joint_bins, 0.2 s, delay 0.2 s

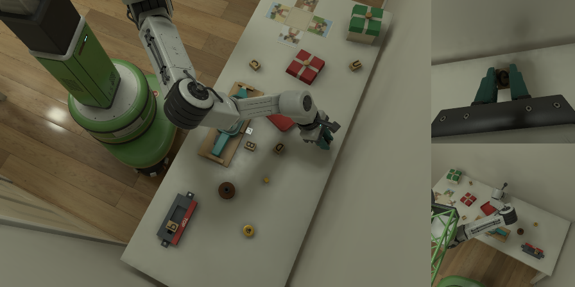R joints 62 102 -129 110 40 -39 -87, 912 -201 58, 56 -13 -82, -21 -98 0, 25. Torso joints 363. Base. Camera 725 -641 1165, -14 31 -94, 97 22 -7

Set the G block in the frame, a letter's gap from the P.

136 125 137 137 132 101 145 1 128 128 128 128
